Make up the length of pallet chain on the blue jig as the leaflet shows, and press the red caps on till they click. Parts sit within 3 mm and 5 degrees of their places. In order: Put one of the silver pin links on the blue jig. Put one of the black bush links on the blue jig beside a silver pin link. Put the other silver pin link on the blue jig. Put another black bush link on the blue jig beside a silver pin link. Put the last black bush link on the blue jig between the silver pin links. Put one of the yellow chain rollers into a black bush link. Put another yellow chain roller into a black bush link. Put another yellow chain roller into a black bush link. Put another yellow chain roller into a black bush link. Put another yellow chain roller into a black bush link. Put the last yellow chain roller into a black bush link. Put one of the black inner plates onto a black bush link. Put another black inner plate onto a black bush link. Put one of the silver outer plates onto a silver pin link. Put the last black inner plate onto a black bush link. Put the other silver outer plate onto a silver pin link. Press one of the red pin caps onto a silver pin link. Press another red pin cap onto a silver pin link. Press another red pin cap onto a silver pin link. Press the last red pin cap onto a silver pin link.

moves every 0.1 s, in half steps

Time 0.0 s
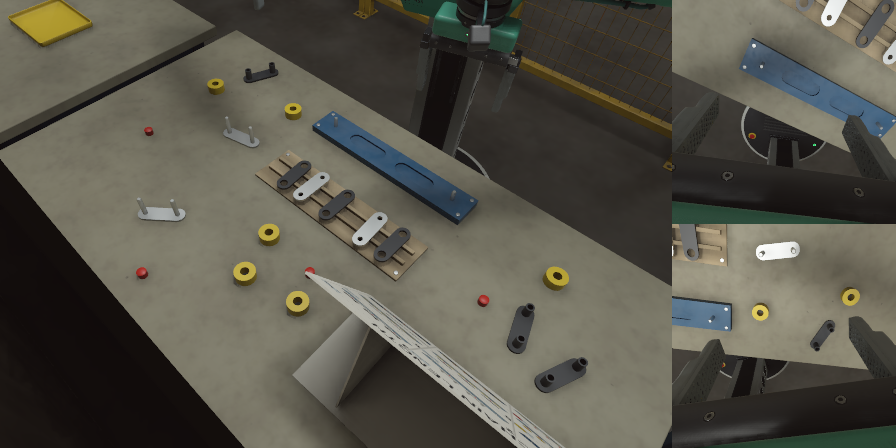C553 R453614462501600500409501542110e424572550 L550618402501600499409501542110e641575410

R502498502 L502498502
B504503495
B513510481
B526518464
B537525449
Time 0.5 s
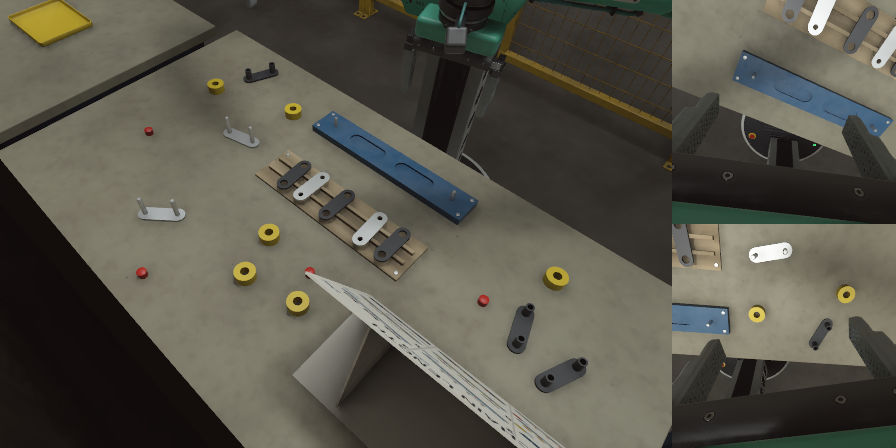C553 R449613464501600500412501548110e426572552 L541618397500600499412501548110e635575401

B545530439
B548532434
B547531436
B540527445
B531521457
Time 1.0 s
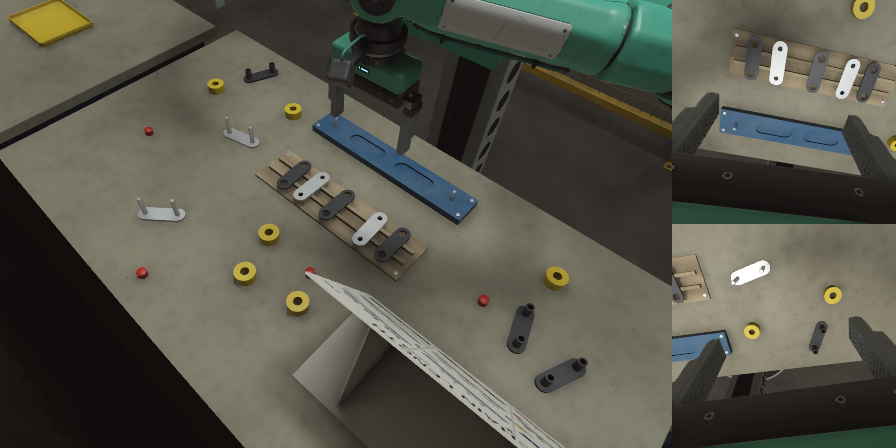C553 R437614465501600500424501565110e433572559 L514618381500600499424501565110e604575365

B517512475
hold
hold
hold
hold
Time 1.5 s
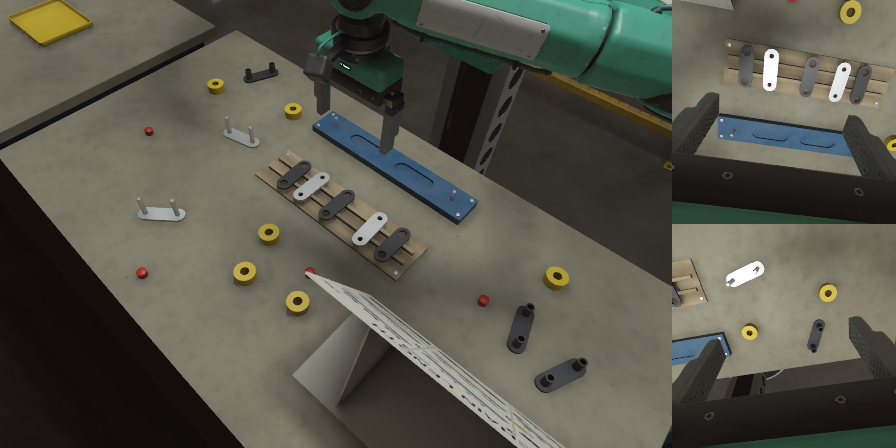C553 R435613468501600499427501568110e435572561 L508617381500600499427501568110e597575359

hold
hold
hold
hold
hold
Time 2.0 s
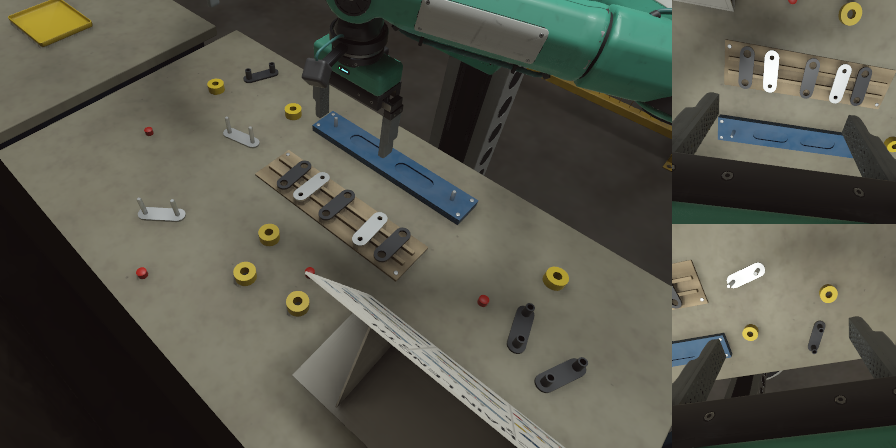C553 R435614467501600500427501568110e435572560 L508618380500600499427501568110e597575359

hold
R508516493500498500482 L517508487500494500487
R513536487500494500500 L536518473500486500500
R523560478500492500500 L563530456500476500500
R528578472500490502500 L580540442500470500500
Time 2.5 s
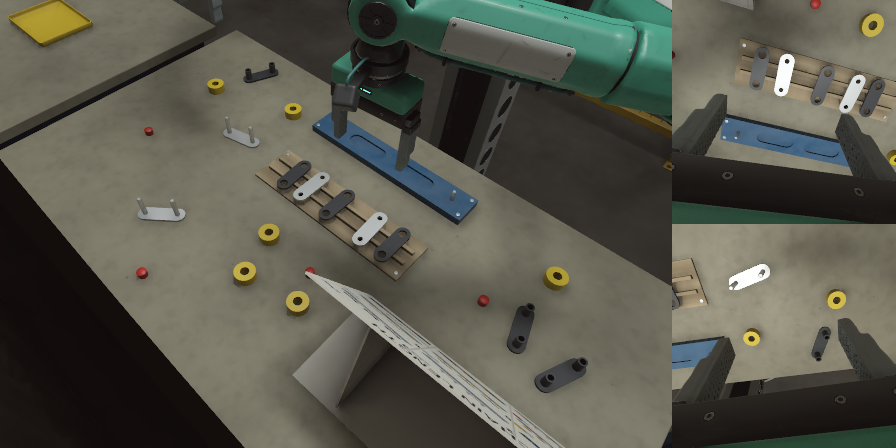C553 R438623464501600500424501565092e434574558 L517623374501600499419501559097e604577357

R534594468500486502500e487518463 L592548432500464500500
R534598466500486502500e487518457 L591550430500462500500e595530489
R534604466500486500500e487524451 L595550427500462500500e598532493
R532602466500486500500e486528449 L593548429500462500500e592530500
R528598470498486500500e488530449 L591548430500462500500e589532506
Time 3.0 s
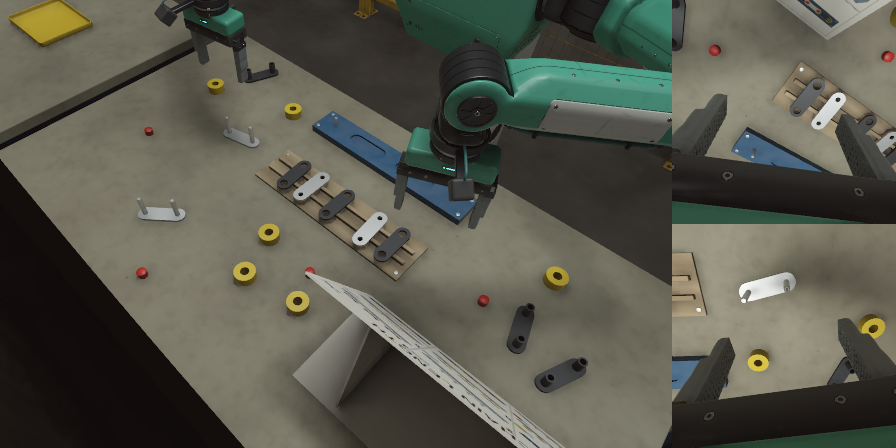C553 R446650455500600501416500555092e431579548 L541636355500600499404500528097e630586355

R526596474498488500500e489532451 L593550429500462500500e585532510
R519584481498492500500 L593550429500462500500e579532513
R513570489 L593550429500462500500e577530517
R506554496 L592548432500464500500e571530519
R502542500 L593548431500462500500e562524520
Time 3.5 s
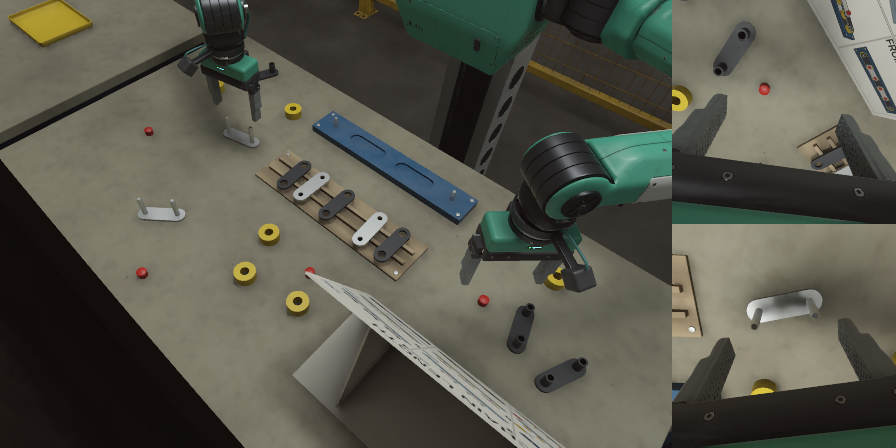C553 R450670451500600500414500551092e428587539 L565650336500600500400500494097e653594359

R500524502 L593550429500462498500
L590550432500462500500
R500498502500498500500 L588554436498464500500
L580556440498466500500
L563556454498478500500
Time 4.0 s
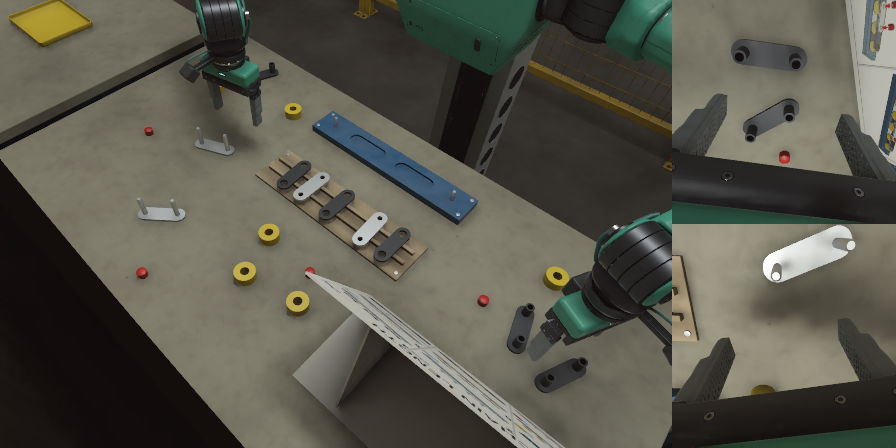C553 R450672451500600500413500550092e428588538 L585663321500600501406500465097e667600365

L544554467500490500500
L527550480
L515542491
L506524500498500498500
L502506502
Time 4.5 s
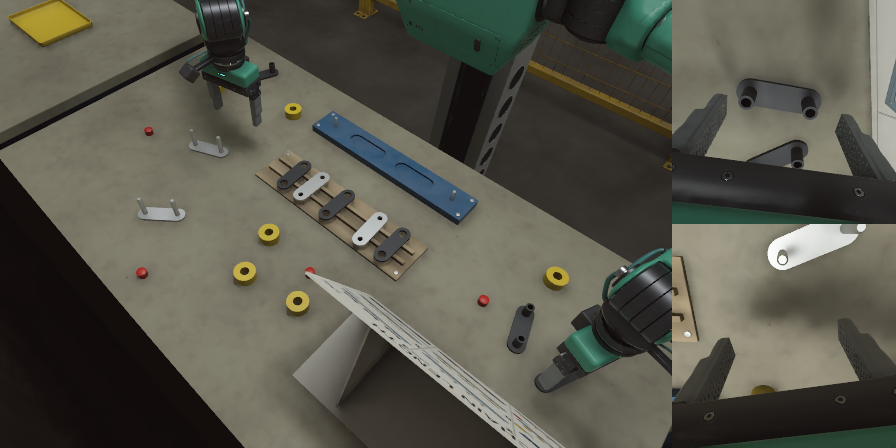C553 R450672451500600500413500550092e428588538 L593675315500600501408500460097e668603366

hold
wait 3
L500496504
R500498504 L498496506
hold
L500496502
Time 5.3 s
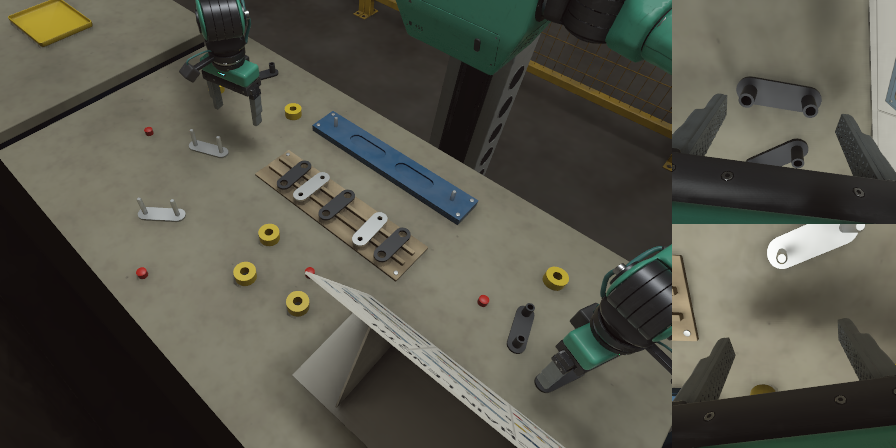C553 R450671451500600500413500550092e428588538 L592675316500600500408500460097e668603366

hold
hold
R485488493500498500500
R467480482500492500500
R442480470500480500500
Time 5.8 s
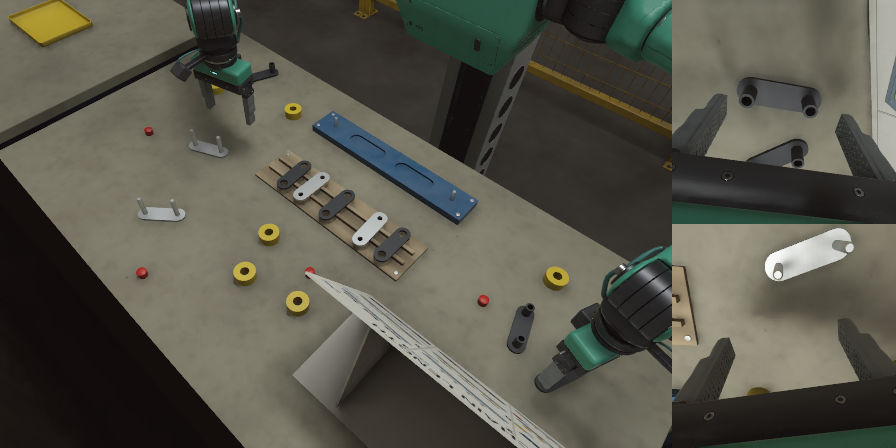C553 R445669449500600500411500546092e428588538 L592675315500600500408500460097e668603366

R425488461500470500500
R433498465500476500500
R452508477500486502500e500504474
R477508492
hold
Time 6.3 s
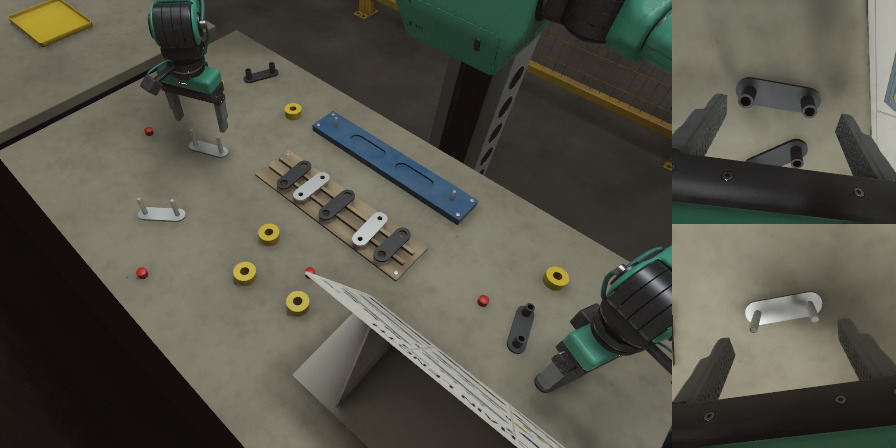C553 R432670442500600501405500533092e428589532 L592675315500600500408500460097e668603366

hold
hold
R500510502
R502522502
R502530502
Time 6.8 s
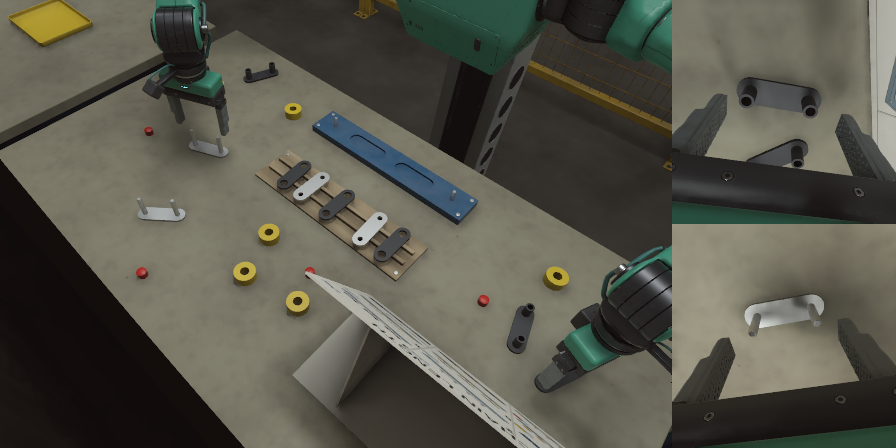C553 R433673442500600500405500533092e428590532 L592675315500600500408500460097e668603366

R500530502
R500530502
R500530502
R502532502
R500530502
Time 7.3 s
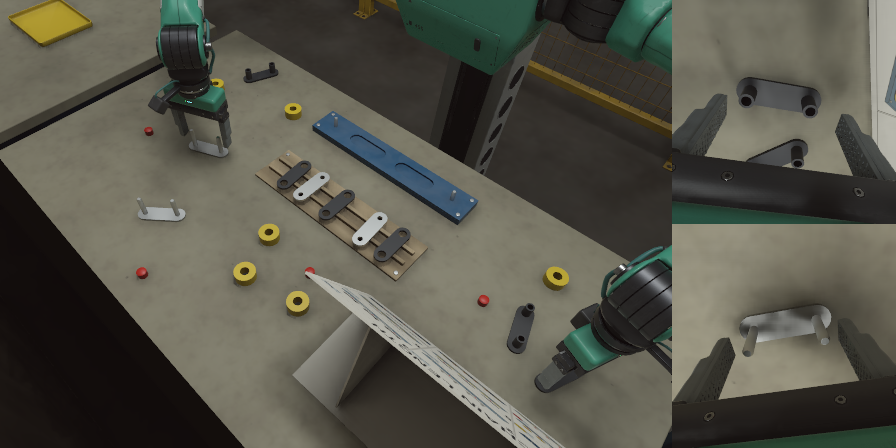C553 R433681442500600501405499533092e428594530 L592675315500600500408500460097e668603366

R500528502
R500526504
R500516504
hold
hold
R500498502500500498469
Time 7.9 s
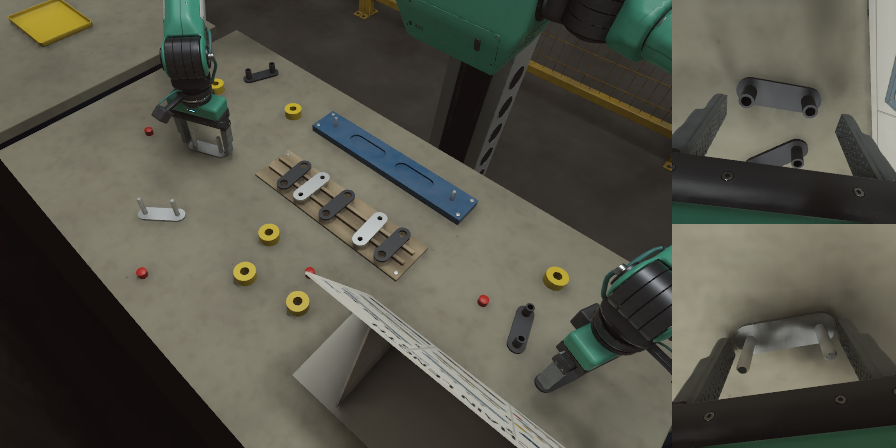C553 R433686442500600500406499533092e428596529 L592675315500600500408500460097e668603366

hold
hold
hold
hold
hold
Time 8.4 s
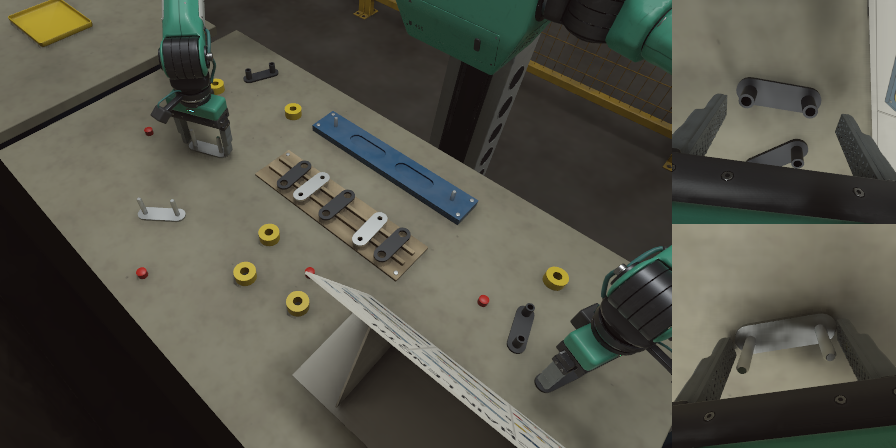C553 R432686442500600501406500533090e428596529 L592675315500600500408500460097e668603366

hold
hold
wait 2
R500478502e502486496
R506456502
R532436496
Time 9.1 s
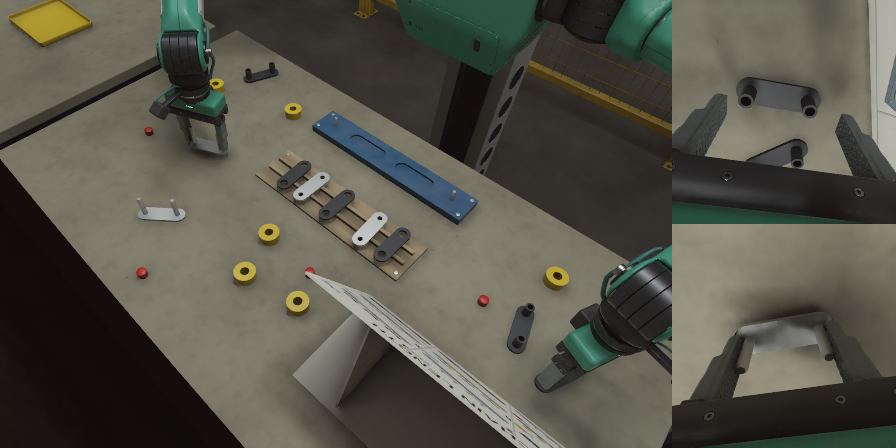C553 R433682442500600500406500533073e428594530 L592675315500600500408501460097e668603366

R562432492498502502500
R593450484500508502500
R613474480500514500500e509478451
R623492477500514498500e512484437
R625496477500514500500e513486433
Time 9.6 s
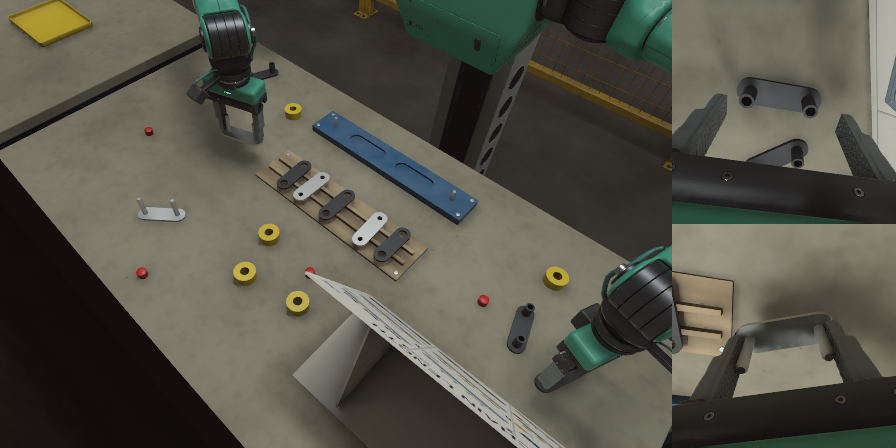C553 R457672437500600500408500540073e430587522 L592675315500600500408500460097e668603366

R623498479500514500500e517492427 L500498504
R621498480498516500500e521494422
R623498477498516498500e526496416
R621498478500514498500e532498412
R623498479500514498500e540500407
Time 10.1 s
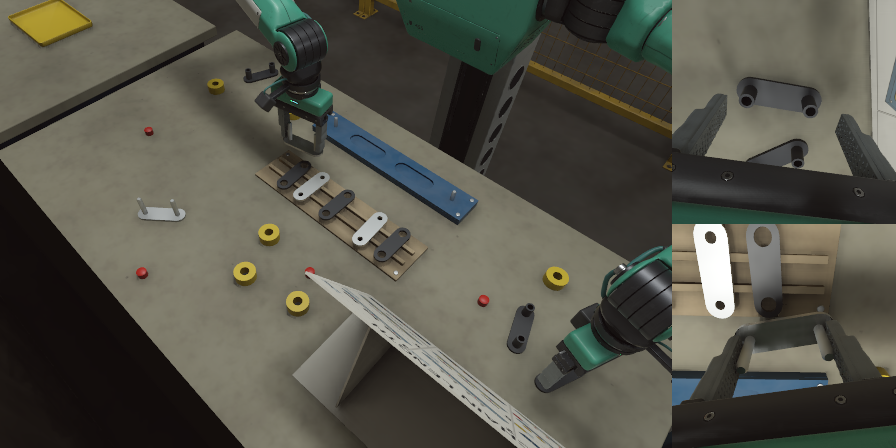C553 R489672431500600500415499552073e436585501 L592675316500600500408500460097e668603366

R625498479498514500500e548498404
R623500479498514500500e552500406
R623498477498516498500e558500408
R621500478500516498500e566504407
R619502480500514500500e574506409
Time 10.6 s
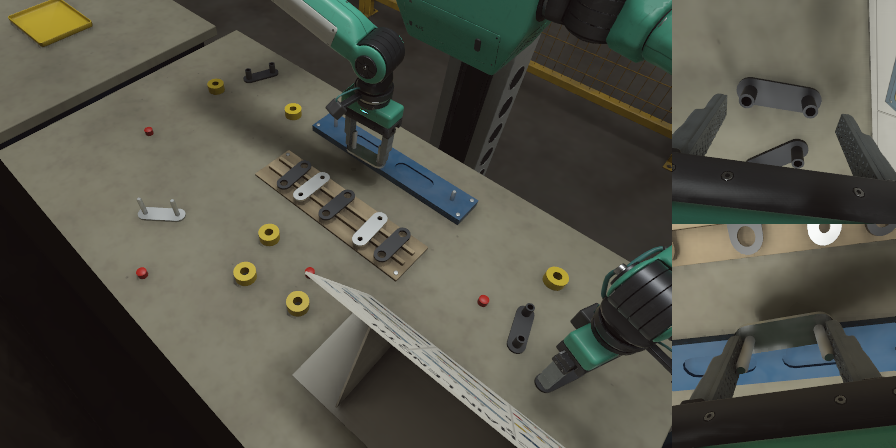C553 R518672425500600500422500563073e451584476 L592675315500600500408500460097e668603366

R607506481498512500500e571510421
R591510486498508498500e562510438
R565518489e549520453
R540522495
R518516499
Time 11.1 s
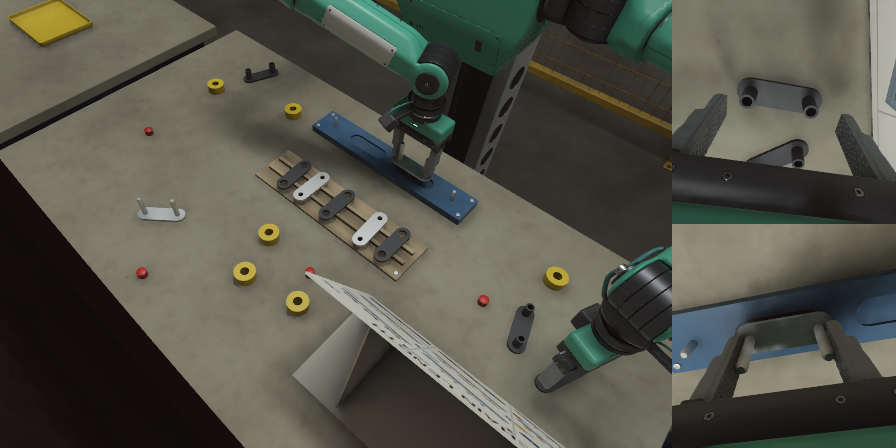C553 R543676420500600500427500568073e465587461 L592675315500600500408500460097e668603366

hold
hold
hold
R502504504
R504512504
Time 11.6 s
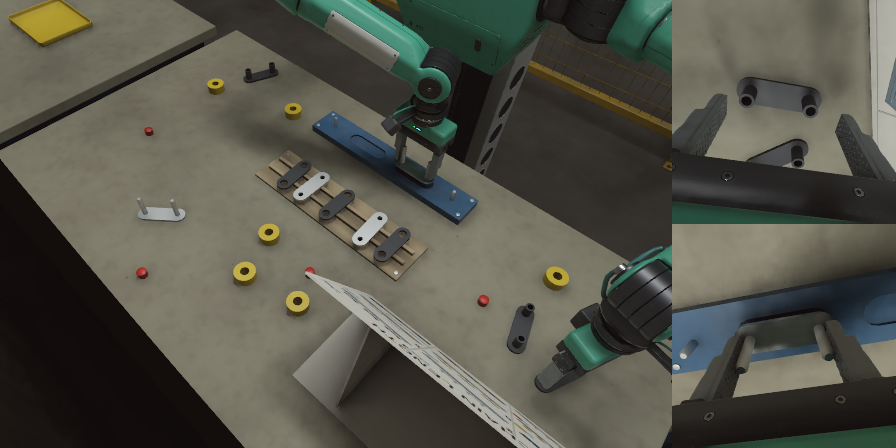C553 R544678420500600500427500568073e466588460 L592675316500600500408500460097e668603366

R504514504
R502512504
R502508504
R500506504
R500506504
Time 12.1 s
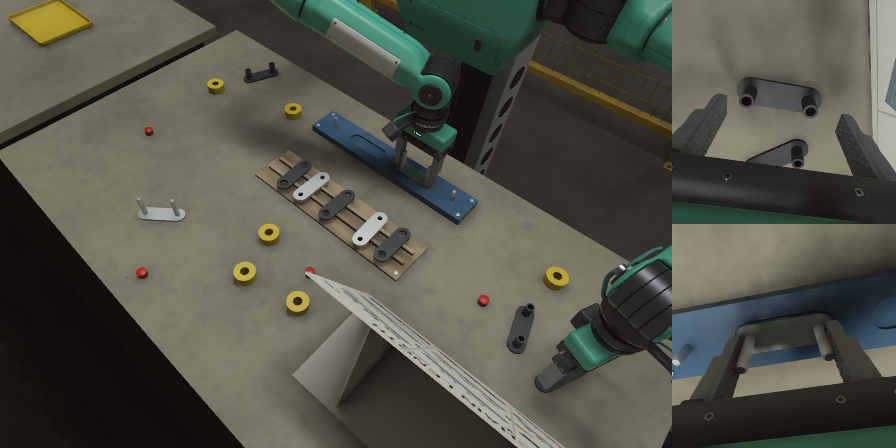C553 R544681421500600500427500568073e467590459 L592675316500600500408500460097e668603366

R500506502
R500504502
hold
hold
hold
R500498502500500500514
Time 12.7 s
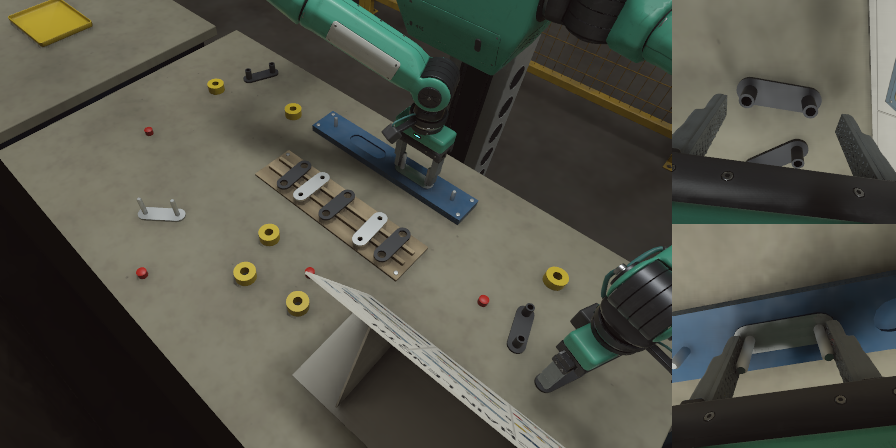C553 R544682421500600500427500568073e467591459 L592675316500600500408500460097e668603366

R500500502
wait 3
R500498504
R500496504
hold
R500484502
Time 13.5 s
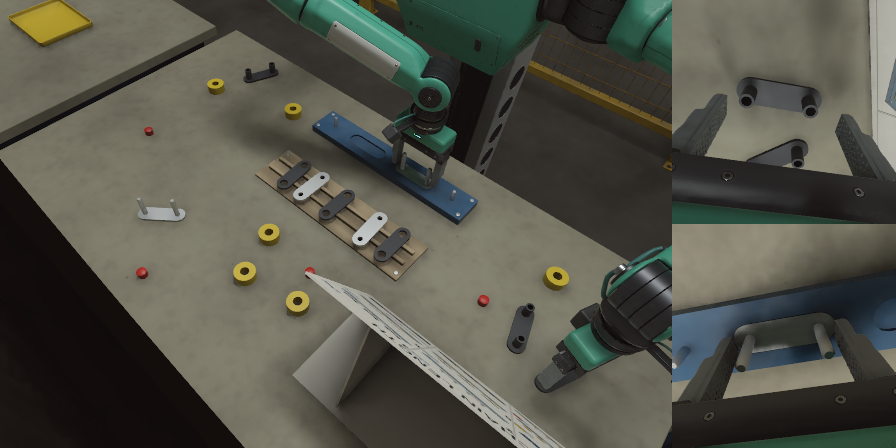C553 R545682421500600500427500568087e467591459 L592675316500600500408500460097e668603366

R500466502
R490444501
R476424500
R445428494500514502506
R411452486500540500500
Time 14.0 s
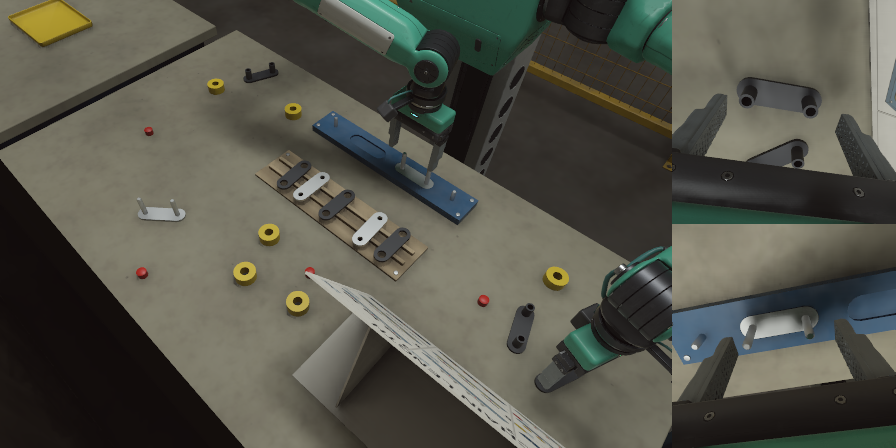C553 R539668420500600500429500571092e462583465 L592675316500600500408500460097e668603366

R388476482500562500500e444482560
R380490480500570500500e448488560
R380494480498574500500e454492557
R380498480498574500500
R382498480500574500500
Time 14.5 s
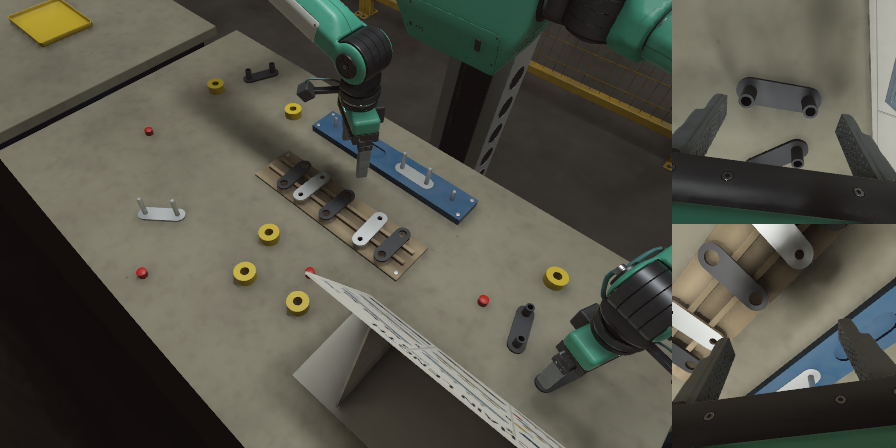C553 R512665414501600500477500597093e449580480 L592675315500600500408500460097e668603366

R382500482500572502500
R382498480498572502500
R380496480498574500500
R378498480498574500500e484502527
R382498482500572502500
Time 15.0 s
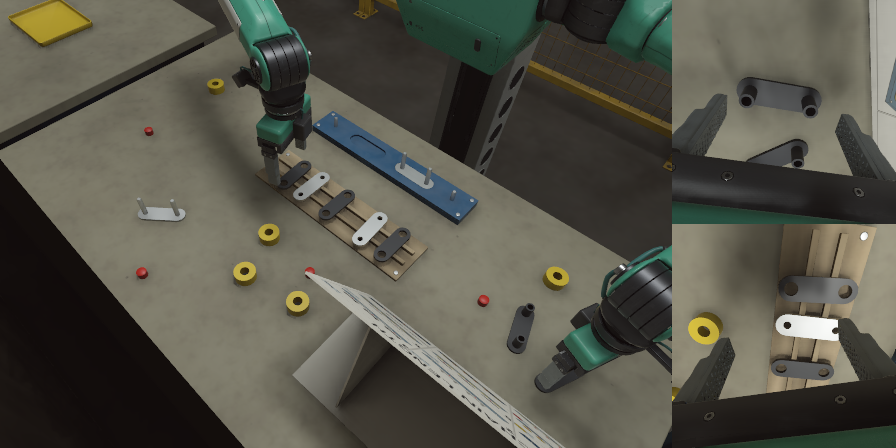C553 R477665408500600500549500587093e442582491 L592675316500600500408500460097e668603366

R384496480500572502500
R382498480498574500500
R382498480498572500500
R378498480498574502500
R380498480498574502500
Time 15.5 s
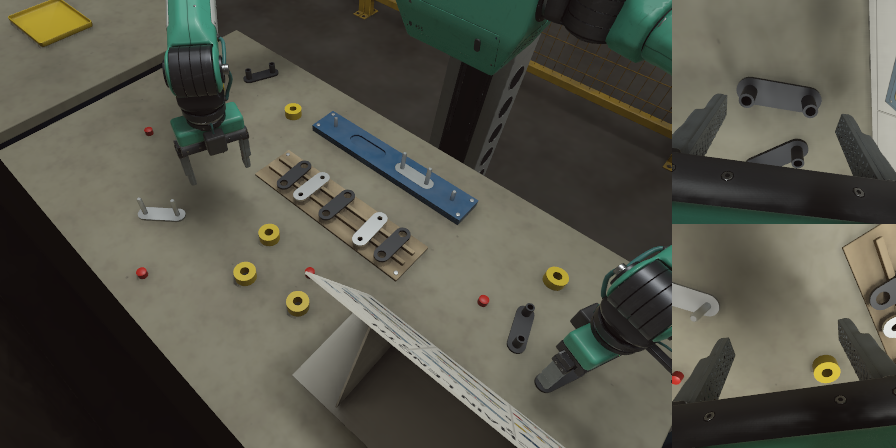C553 R445665402500600500593499538093e440585492 L592675316500600500408500460097e668603366

R384502480500572502500
R394508481500560500500
R413516484498542500500
R437524490498524502500
R460530495
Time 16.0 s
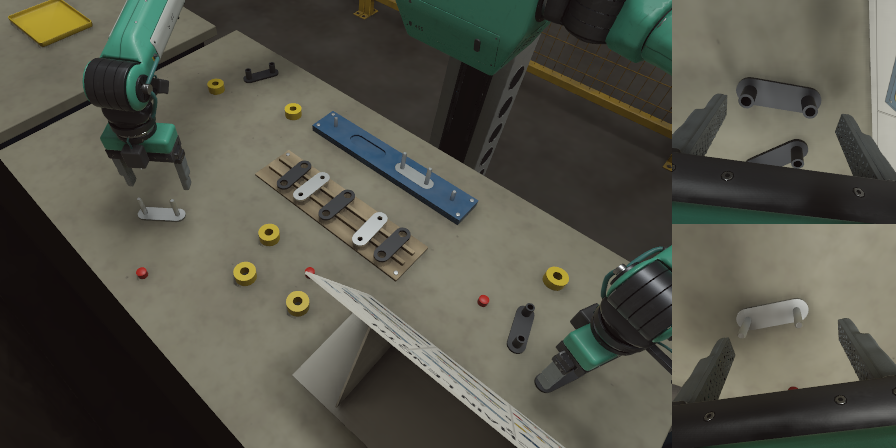C553 R421668397501600500600499492093e442592486 L592675315500600500408500460097e668603366

R482526497
R494514500
R500502502
hold
hold
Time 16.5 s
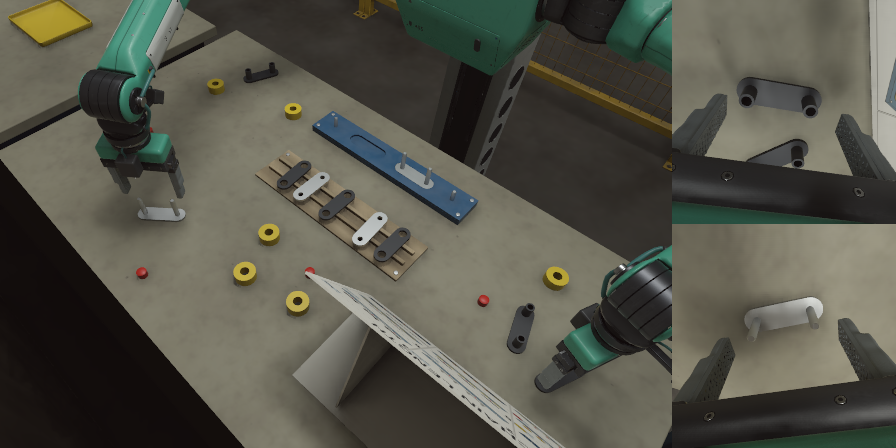C553 R417672396500600500600500491093e443595485 L592675316500600500408500460097e668603366

hold
R500508500500496500500 L503506508
R500518498500494500500 L507514512
R500526498500494500500 L507520512
R500526500 L505524508
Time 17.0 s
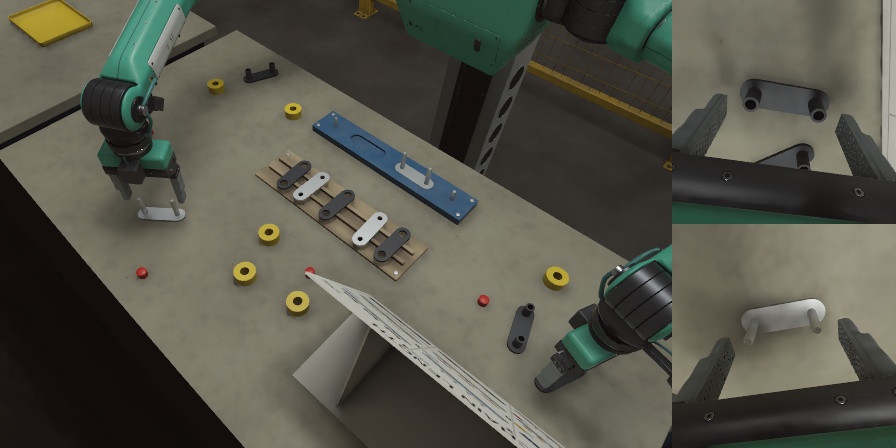C553 R417676396500600500600500494093e444597483 L593678317500600500408500460097e669604366

R500526502 L500524506
R500524502 L500524504
R500526502 L500522502
R500526504 L500520502500500502470e491498493
R500524504 L500510502
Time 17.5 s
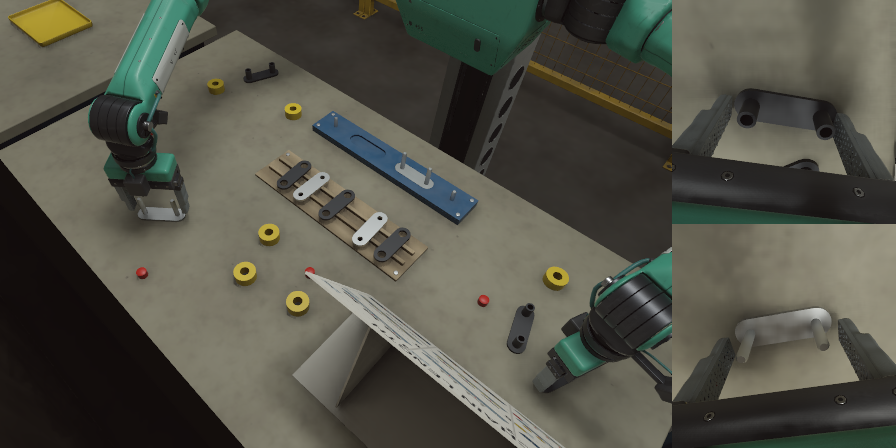C553 R417684395500600500600500494093e444602482 L593685317500600501408500460079e668605366

R500520504
hold
R500502502
hold
R502498504500500500469
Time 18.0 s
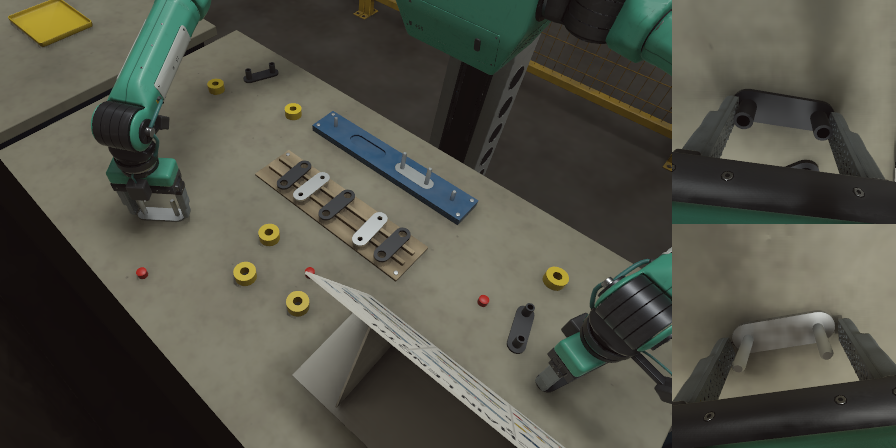C553 R417686395500600500600500494089e444604481 L593685317500600501408500460078e668604366

R500498504
hold
hold
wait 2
R500476504
R506452506e500470500
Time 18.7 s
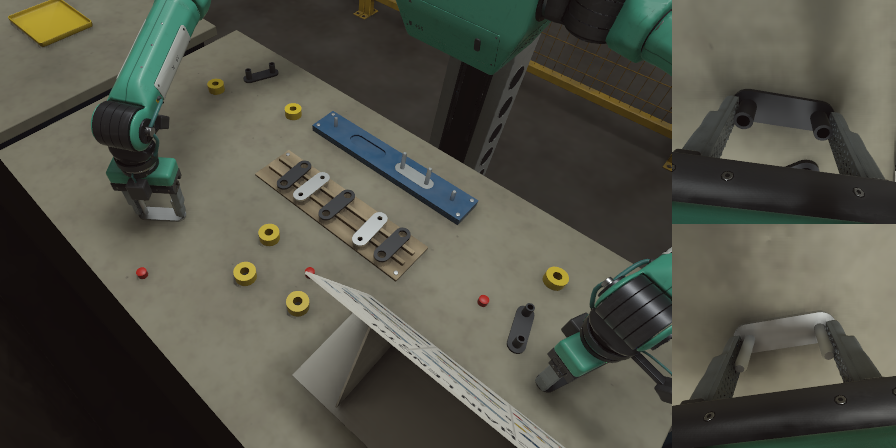C553 R417685395500600501600500494073e444603482 L593685317500600501408500460078e668604366

R531434516
R560432530500504500500
R589450544500514500500
R608474553500522500500
R616492556500524500500
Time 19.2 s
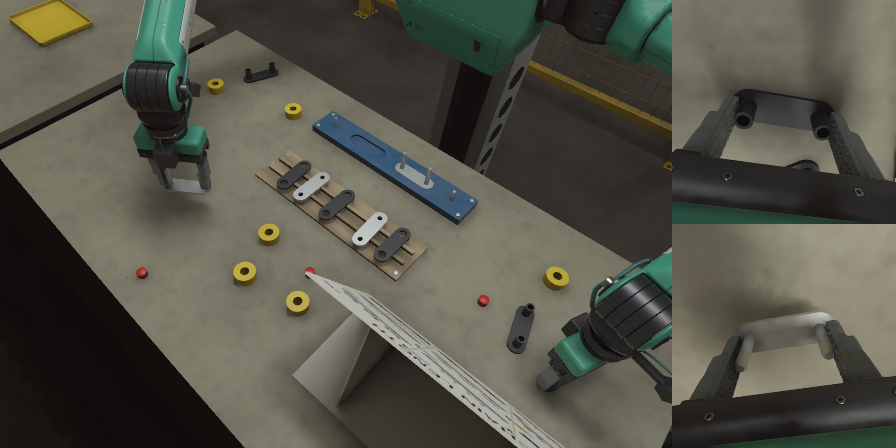C553 R434672403499600500599501486073e439587493 L594685317500600501408500460078e668605366

R620496556500526498500e494462528
R620498556500526498500e499464518
R622498556500526498500e503466512
R620500556500524500500e506472504
R618500556500524500500e510476495
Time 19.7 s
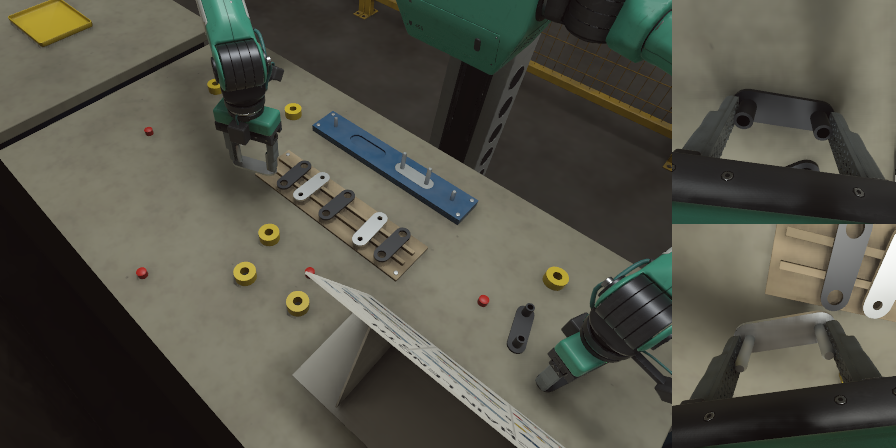C553 R465671417499600500593501464073e439577499 L594685317500600501408500460078e668604366

R618500554500526498500e515474487
R618498554500526498500
R620500556500526500500
R620500556500524500500
R618502554500524498500e533478456
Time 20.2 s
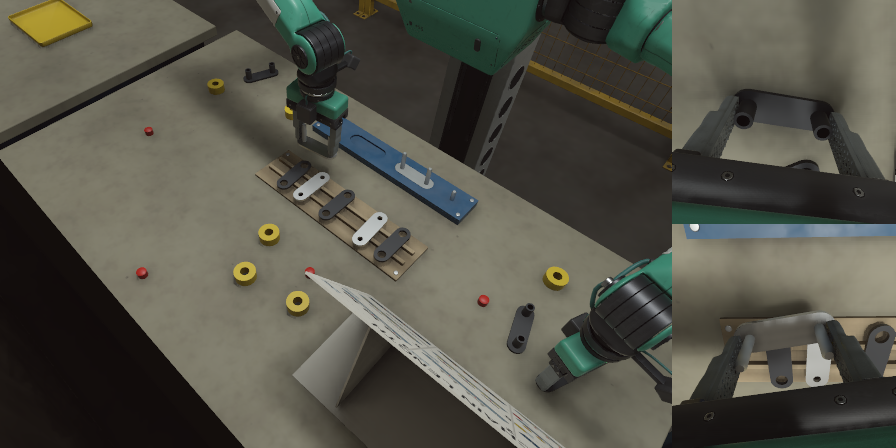C553 R493672430499600500584501445073e444570494 L594685317500600501408500460078e668604366

R614504554500524498500
R597512545500518500500
R581522539500512500500
R554532526
R531536516500502498500
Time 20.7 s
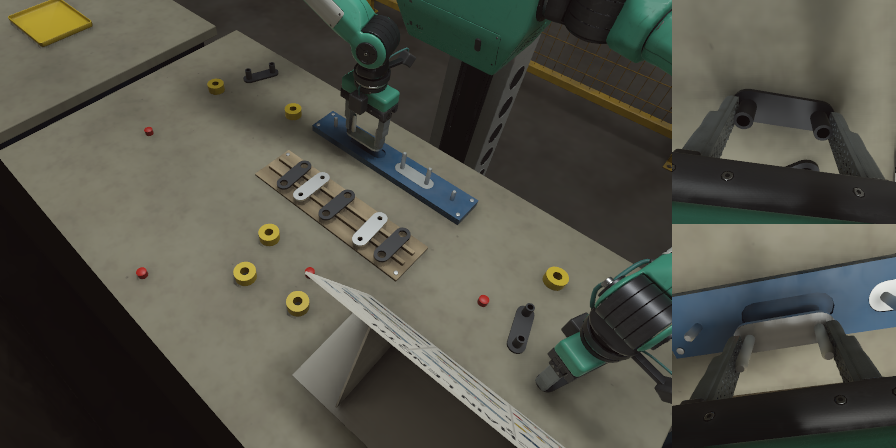C553 R519676441499600500574501432073e453569481 L594685317500600501408500460078e668604366

R511522507
hold
R500498504
hold
R500498502
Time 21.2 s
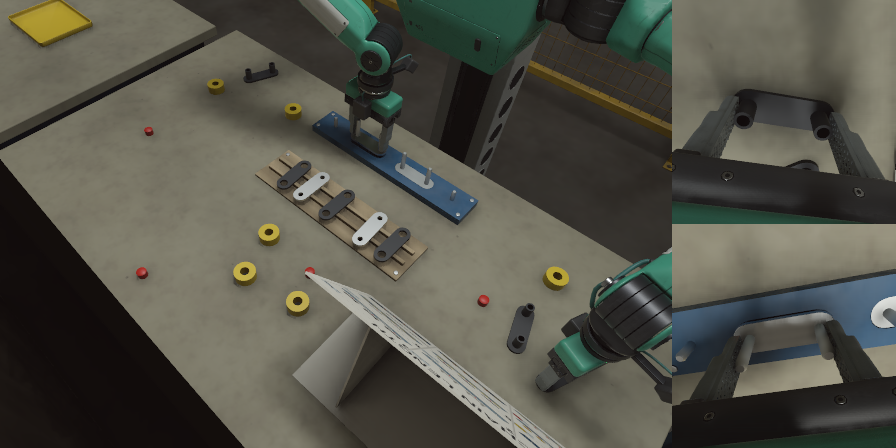C553 R521680442500600500574500432073e453571479 L593685317500600501408500460078e668604366

R500500500
R500504500
R500504502
R500504502
R500506502e506502494
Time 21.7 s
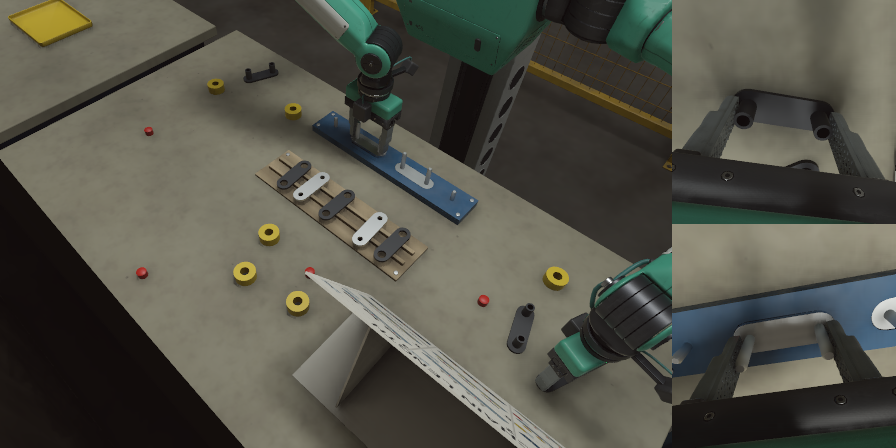C553 R521681442500600500574500432073e454572478 L593685317500600501408500460078e668604366

R498508502
R498506502
hold
L498498502
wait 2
R498502504
R496500504500502502500
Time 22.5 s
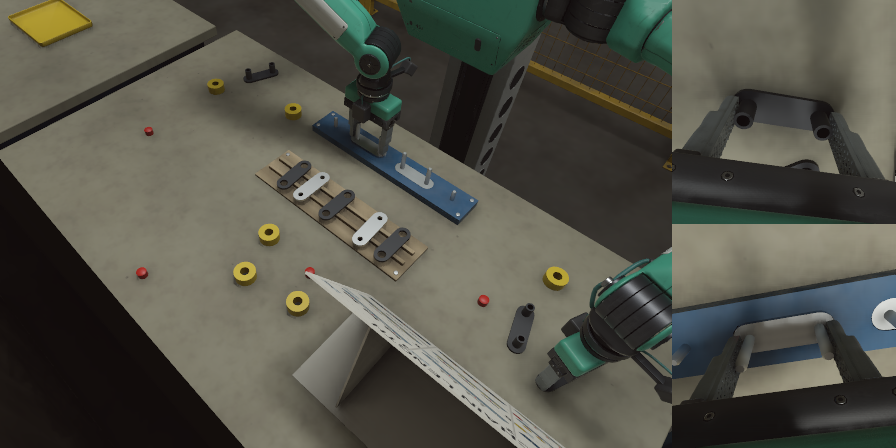C553 R521681442501600500574499432073e453572478 L593685317500600501408500460078e668604366

hold
R496502504
R498502502
R500502502
hold
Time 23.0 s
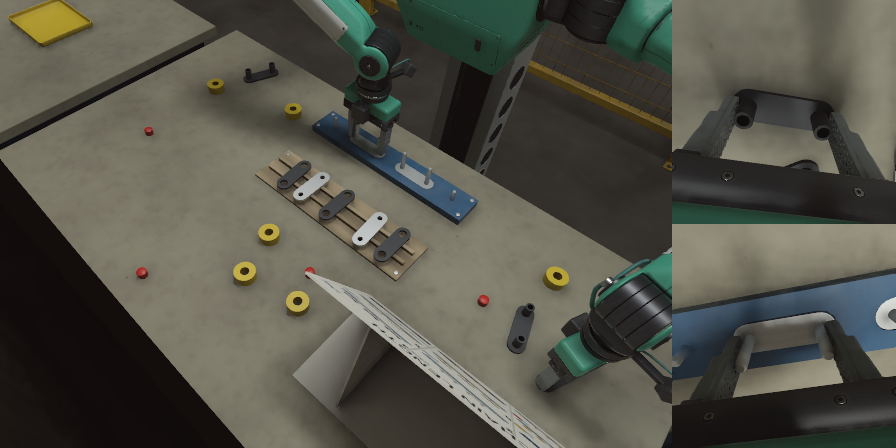C553 R520682442500600500573500432073e454572478 L593685317500600501408500460078e668604366

hold
hold
R500500502500500500514 L500478502
L500452502
L498418502
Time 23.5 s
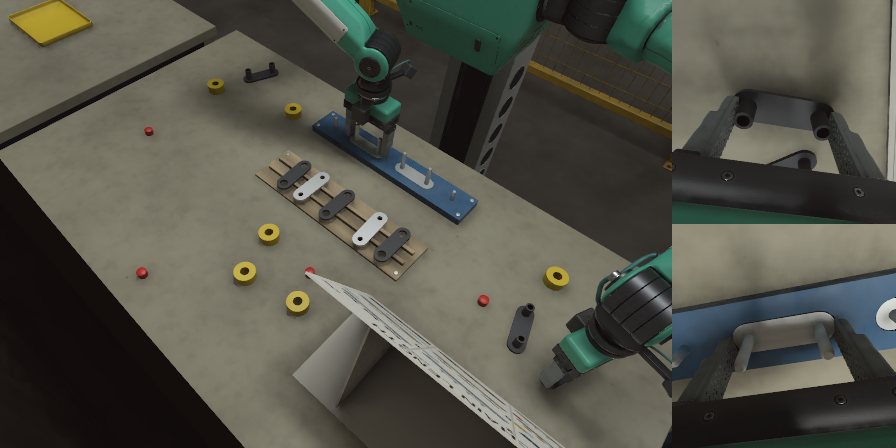C553 R520682442500600500573500432087e454572478 L594679317500600501408500460078e669604366

L497400510500502500500
R500496504 L485408543500508498500
R500492504 L469430578500516498500
R500476502 L459460603500530500500
R498458504 L456482613500540500500e498492500
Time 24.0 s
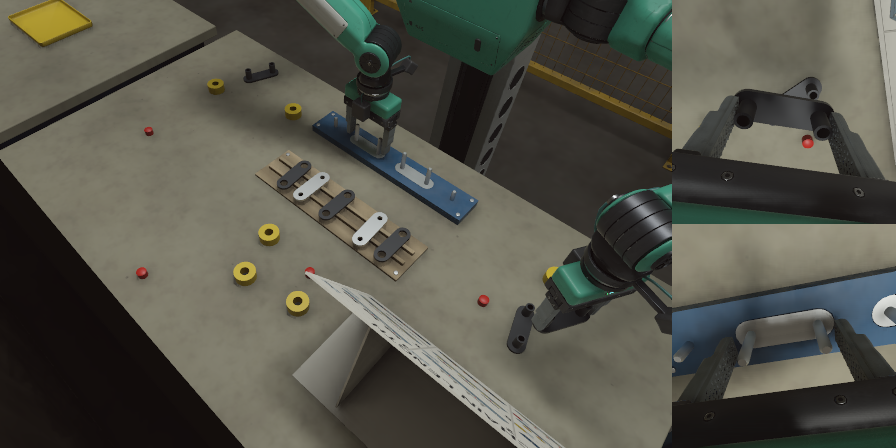C553 R521679442500600500573500432087e453571479 L587662333500600500403500475078e672601368

R489434513 L456494617500544500500e490490495
R478422528500496502511 L454496619500546500500
R454438553500482500500 L454498619502546500500
R431464577500466500500e447482610 L452498622502546500500
R418486588500456500500e442496624 L452498620502546500500
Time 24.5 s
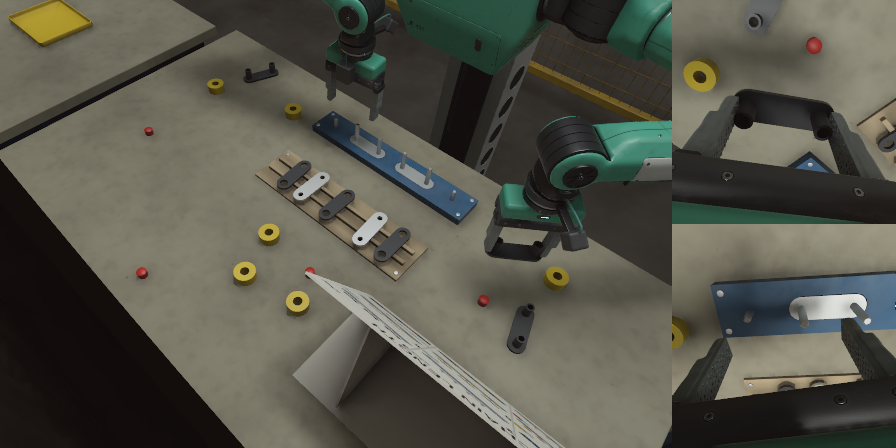C553 R511665451500600500581500441098e446562498 L576661360500600500401500512078e668600366

R416494590502452500500e447506632 L452498620502548500500
R418498590502450500500e455518639 L454498619502546500500
R420498588502450500500e454542654 L456498619500546502500
R418498588500450502500e454584674 L454500619500546502500
R416500590500450502500e471596684 L454502617502544500500
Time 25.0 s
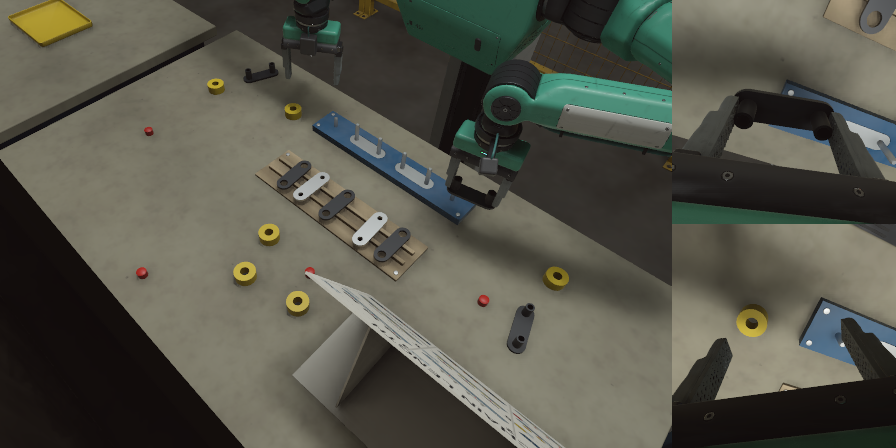C553 R487664476500600500599500487098e433571538 L563662393500600499416500555078e650597358

R416502590502450502500e494594681 L459508603502536500500
R418500588502448500500e519594681 L468514586502526500500
R418500586502450502500e538588670 L480522560500514500500
R418502586502452502500e555578655 L489526539
R425508579502456502500e559564630 L497518520
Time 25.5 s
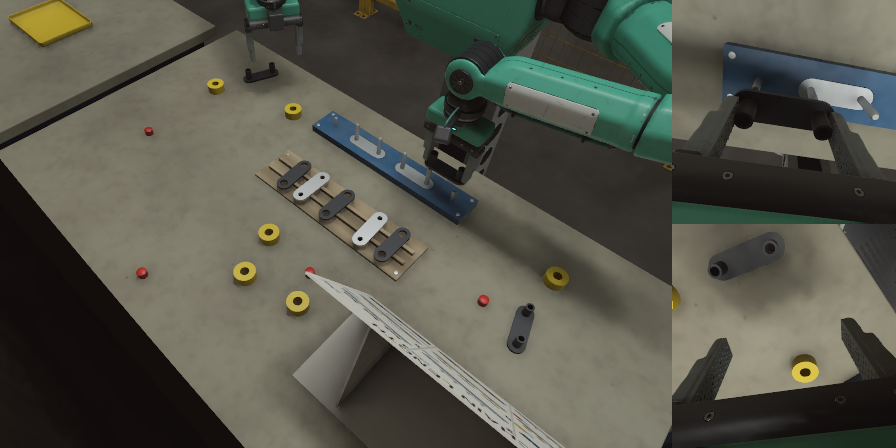C553 R465665499501600500595500531098e439594584 L556667410500600500427500568078e628597353

R435516569502464502500 L500506506
R450528554502480502500
R462542537
R481546519
R494540506500500500500
